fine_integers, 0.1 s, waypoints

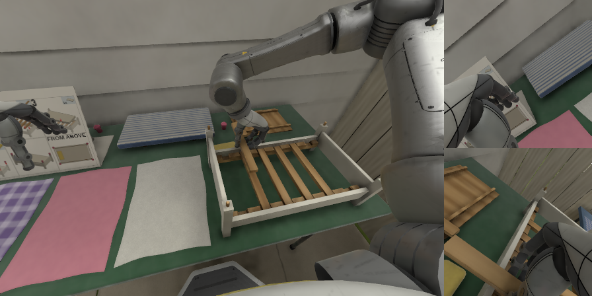R 500 -183 128, 1 11 -99, 2 -99 -11, 20, tips 13 15 136, 24 52 131, 5 52 130, -11 51 126. L 492 354 232, 0 0 -100, -100 0 0, 104, tips 9 10 133, 25 -112 135, 6 -113 135, -11 -113 131. Base. Head -12 46. Camera 133 -15 509, 68 -14 -72, -21 -98 0
49981,-18270,12847,-30264,-272,-179,1993,1260,1547,13638,2440,5165,13129,483,5155,12984,-1052,5090,12591,49197,35375,23198,22193,-22190,-10,10370,877,992,13309,2491,-11246,13485,650,-11257,13531,-1139,-11316,13132,0,0,0,-2084,8016

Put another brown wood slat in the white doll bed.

46231,-15885,12836,-30214,64,-21,549,1438,2494,13604,2312,4679,12894,516,4888,12816,-1052,4950,12512,49181,35334,23210,22206,-22203,-5,10370,877,992,13309,2491,-11246,13485,650,-11257,13531,-1139,-11316,13132,18,-31,4,-1936,8015
